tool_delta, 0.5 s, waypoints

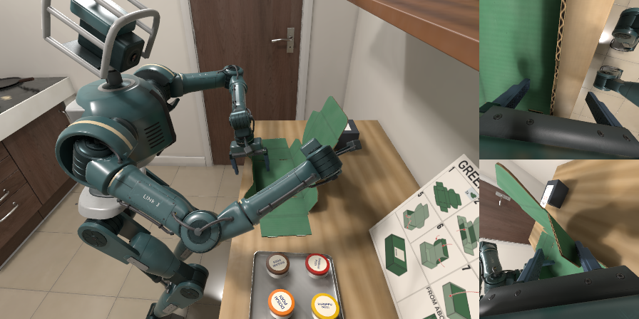R 200 474 668, 18 53 83, 57 63 -53, 60. L 8 631 840, 16 99 -3, -98 16 10, 109. Base. Camera 1417, -4 57 82, 100 6 0

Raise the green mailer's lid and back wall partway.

R435448486500486452499 L500504509495501501499 B500500500
